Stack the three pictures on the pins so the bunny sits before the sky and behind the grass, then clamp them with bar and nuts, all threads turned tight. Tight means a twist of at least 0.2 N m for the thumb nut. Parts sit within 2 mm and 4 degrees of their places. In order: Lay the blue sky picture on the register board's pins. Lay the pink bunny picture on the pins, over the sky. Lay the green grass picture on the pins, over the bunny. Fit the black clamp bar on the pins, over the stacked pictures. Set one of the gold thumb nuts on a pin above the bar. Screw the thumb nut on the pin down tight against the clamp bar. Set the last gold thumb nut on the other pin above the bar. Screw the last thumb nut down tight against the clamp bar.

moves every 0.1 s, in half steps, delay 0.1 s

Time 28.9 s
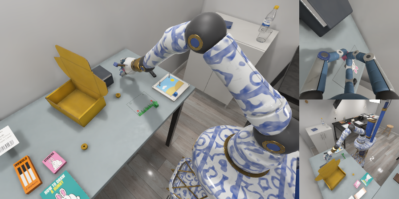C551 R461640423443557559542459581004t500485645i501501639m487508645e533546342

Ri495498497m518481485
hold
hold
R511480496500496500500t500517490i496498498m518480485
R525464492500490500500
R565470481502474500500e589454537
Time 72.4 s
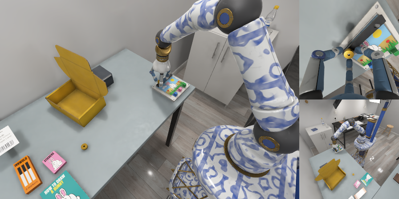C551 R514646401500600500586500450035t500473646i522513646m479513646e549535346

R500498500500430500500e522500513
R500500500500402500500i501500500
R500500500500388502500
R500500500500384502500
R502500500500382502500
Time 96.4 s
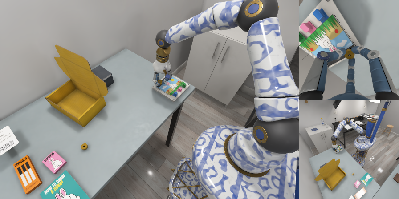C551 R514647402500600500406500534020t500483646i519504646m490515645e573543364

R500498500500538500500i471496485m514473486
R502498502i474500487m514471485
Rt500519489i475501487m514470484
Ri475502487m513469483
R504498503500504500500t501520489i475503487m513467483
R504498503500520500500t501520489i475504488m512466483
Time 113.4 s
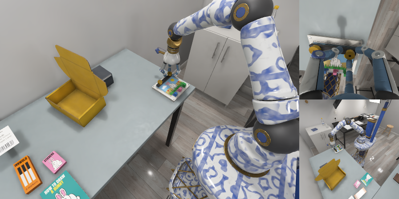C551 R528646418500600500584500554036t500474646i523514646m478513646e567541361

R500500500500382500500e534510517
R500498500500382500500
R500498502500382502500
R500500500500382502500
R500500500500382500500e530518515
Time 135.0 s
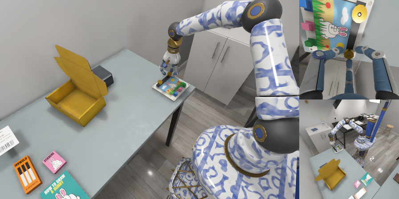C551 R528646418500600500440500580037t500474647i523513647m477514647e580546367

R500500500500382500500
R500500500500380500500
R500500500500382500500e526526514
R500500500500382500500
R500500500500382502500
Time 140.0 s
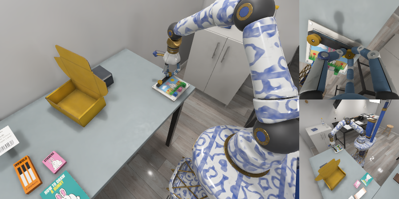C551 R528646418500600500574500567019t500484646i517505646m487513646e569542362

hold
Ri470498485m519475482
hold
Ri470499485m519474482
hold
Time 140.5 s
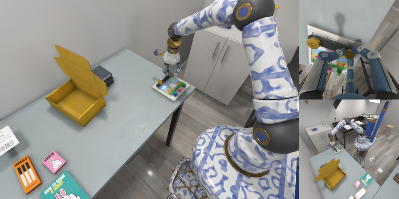C551 R528646419500600500577500563019t500484646i517506646m486513646e569542362

R500498498
hold
Ri470498484m519473481
hold
hold
R500498498500524500500t500520489i479489487
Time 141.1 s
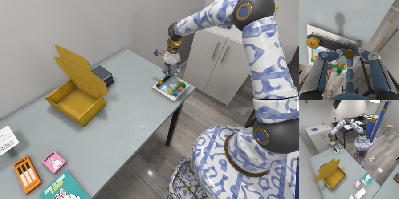C551 R529646419500600500577500563019t500483647i511515646m486511646e569542362

R500498498500546498500
R498498498500554498500i481487488
R498498498500552500500e493496495
R498498498500534500500
Ri480488488m518474482
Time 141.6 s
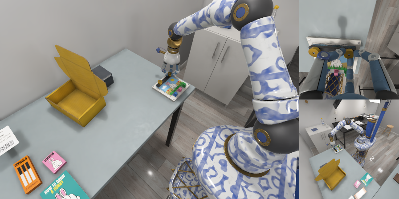C551 R529646419500600500594500534019t500482647i512514646m487511646e567541361

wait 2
R496498499t500511495i489494495m511487492
R496496499t500501500i499500500m500500501
Rt500499500i500501500m499500500
Rt500498500i501501500m498500500
Rt500498500i501500499m498499499
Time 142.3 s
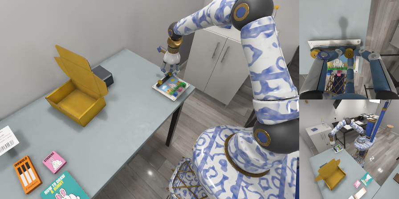C551 R529646418500600500596500529023t500481647i514514647m486513647e567541361

Rt500497500i502500499m498499499
Rt500493499i507501499m492501499
Ri509500500m491500500
Rt500496499i506499500
R502496500t500498500i504499500m497500501
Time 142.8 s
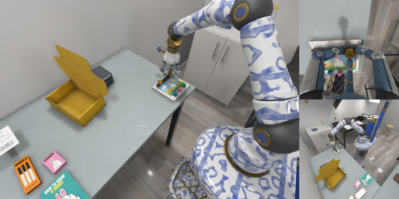C551 R528646418500600500596500528036t500473646i522515646m478514646e566541361

R500480500t500494500i506502500m494503500
R500462498502500500500t500488500i511505500m490506500
R505444491510500503500t500484500i514508500m486508500
R511430479517500509500i512507500
R518418460528500514500t500493500i507504500m493504500
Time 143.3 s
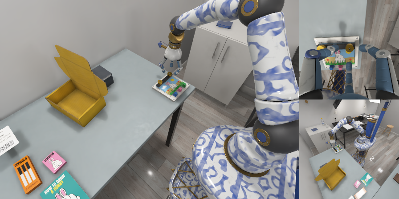C551 R529636417498600505596500528063t500459646i534520647m466520646e568536357

R527414443538500518500
R530416436538500518500
R527422441534500515500
R518436462523500511500
R509452481509500505500
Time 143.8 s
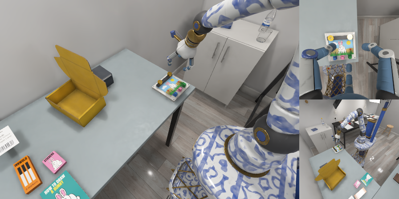C551 R535614404483592536595506529073t500455646i538522646m461522646e579514325

R505470495502500500500
R500482500500500500500
R500490500
hold
R500500500
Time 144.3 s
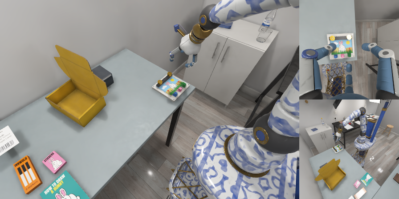C551 R536608403482590538595507530073t500455646i538522646m461522646e581511317

hold
hold
hold
hold
R500502500
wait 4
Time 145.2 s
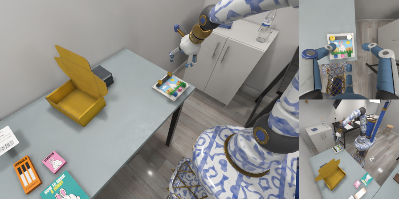C551 R536608403482591538595507529073t500455646i538522646m461522646e581511317

hold
hold
hold
hold
hold
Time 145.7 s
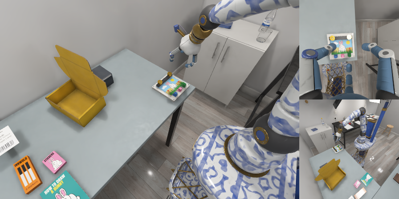C551 R536608403482591538595507529073t500455646i538522646m461522646e581511317

done
